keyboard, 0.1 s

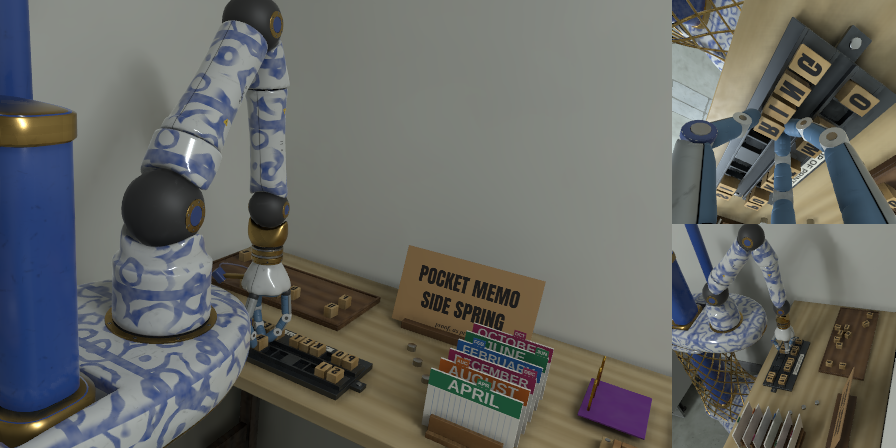R -81 572 1060, 4 100 -7, 50 4 86, 21, tips 0 -36 147, 9 4 146, -9 3 146. Base. Camera 611, 3 30 95, 99 -10 0

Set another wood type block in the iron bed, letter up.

> d1 f2 s1 i1 j1 x15
